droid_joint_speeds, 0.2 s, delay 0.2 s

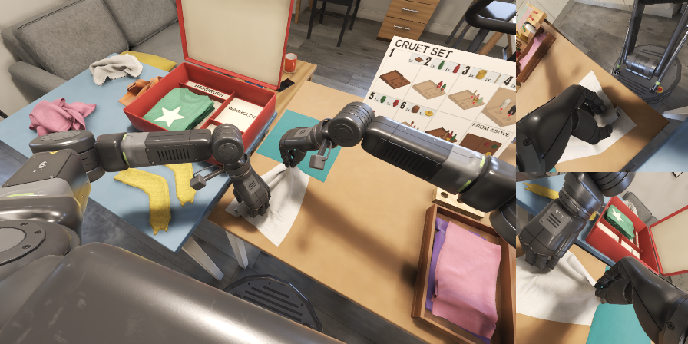R joints 75 19 -88 89 77 -49 -7, 456 73 93, 0 0 -100, 24 97 0, 0, tips 14 42 125, 22 52 126, 3 50 127, -13 47 122, -28 49 109. L joints 52 50 -74 114 79 -72 -55, 322 160 20, 9 22 -97, 38 89 24, 29, tips 15 -24 124, 21 -68 125, 4 -69 126, -13 -70 122, -28 -71 110. Torso joints 291. Base. Head 20 54. Camera 81 26 608, 51 20 -84, 34 -94 -1

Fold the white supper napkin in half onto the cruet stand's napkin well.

[0.00, 0.00, 0.00, -0.01, 0.00, 0.00, -0.01, 1.00, 0.000, 0.000, 0.000, 0.000, 0.000, 0.000, 0.000, 0.000, 0.000, 0.000, 0.000, 0.000, 0.000, 0.000, 0.000, 0.00, -0.01, 0.00, -0.01, 0.01, 0.00, -0.01, 0.69, 0.000, 0.000, 0.000, 0.000, -0.006, 0.001, 0.000, 0.000, 0.000, 0.000, 0.000, 0.000, 0.000, 0.000, 0.000, 0.000, 0.000, 0.000, 0.00, 0.00, 0.00]
